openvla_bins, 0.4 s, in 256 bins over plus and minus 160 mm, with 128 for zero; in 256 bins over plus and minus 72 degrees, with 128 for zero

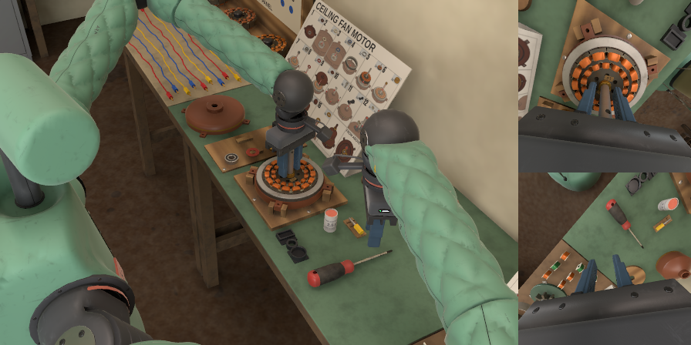R 200 105 1055, 0 76 65, 6 -65 76, 30. L 70 -11 1388, 0 76 65, -75 43 -50, 31. Camera 963, -1 -76 -65

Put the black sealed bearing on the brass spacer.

128 128 128 128 128 128 69 128 105 108 128 128 128 72
